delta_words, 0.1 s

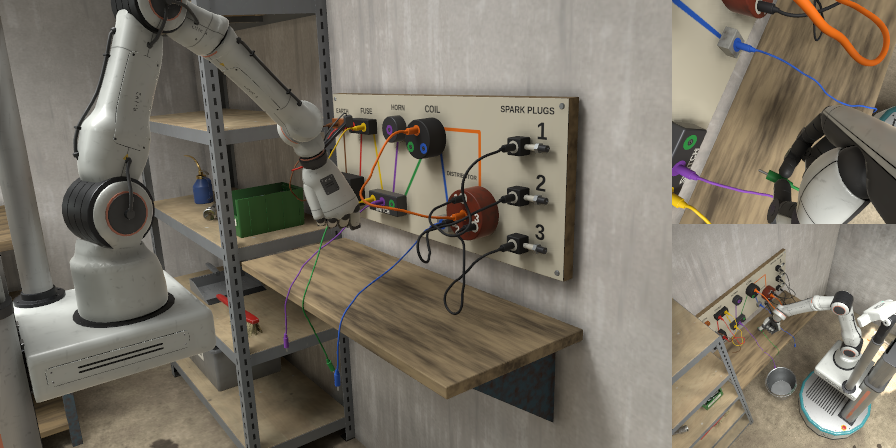R -10 376 1472, 0 62 78, 44 70 -56, 0, tips 25 53 155, 27 78 157, 9 64 89, -15 61 79, -31 60 72. Base. Camera 1315, -2 26 97, 100 7 0

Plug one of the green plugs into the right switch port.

R right 33 down 6 away 29 tipnear 1 cw 6 tipleft 1t503525485i505475484m500500500r500500500l501500500 B500500500
